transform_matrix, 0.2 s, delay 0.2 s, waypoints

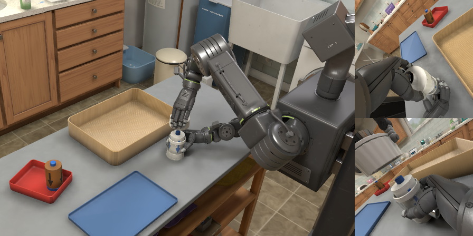R 503 25 847, 0 96 -27, 100 0 0, 57, tips 13 5 104, 17 74 105, 4 75 105, -11 76 102, -23 73 91. L 507 19 967, 3 -11 -99, 25 -96 12, 65, tips 12 -3 104, 18 -81 105, 4 -81 105, -11 -76 102, -23 -77 91. Base. Camera -211 1010 1800, 49 -67 -56, -76 -64 11
right matrix: -0.005 1.000 -0.002 0.503 0.274 0.003 0.962 0.025 0.962 0.004 -0.274 0.847; gripper: 0.057; thumb: 0.013 0.005 0.104; index: 0.017 0.074 0.105; middle: 0.004 0.075 0.105; ring: -0.011 0.076 0.102; little: -0.023 0.073 0.091
left matrix: 0.969 0.247 0.026 0.507 0.248 -0.962 -0.114 0.019 -0.003 0.117 -0.993 0.967; gripper: 0.065; thumb: 0.012 -0.003 0.104; index: 0.018 -0.081 0.105; middle: 0.004 -0.081 0.105; ring: -0.011 -0.076 0.102; little: -0.023 -0.077 0.091
base: 0.000 0.000 0.000

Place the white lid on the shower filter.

right matrix: -0.009 1.000 0.003 0.503 0.279 0.000 0.960 0.026 0.960 0.010 -0.279 0.847; gripper: 0.043; thumb: 0.014 0.044 0.095; index: 0.017 0.057 0.104; middle: 0.004 0.065 0.104; ring: -0.010 0.071 0.103; little: -0.022 0.071 0.092
left matrix: 0.967 0.253 0.030 0.507 0.255 -0.960 -0.115 0.017 -0.001 0.119 -0.993 0.946; gripper: 0.051; thumb: 0.014 -0.043 0.096; index: 0.017 -0.058 0.105; middle: 0.004 -0.069 0.104; ring: -0.010 -0.070 0.102
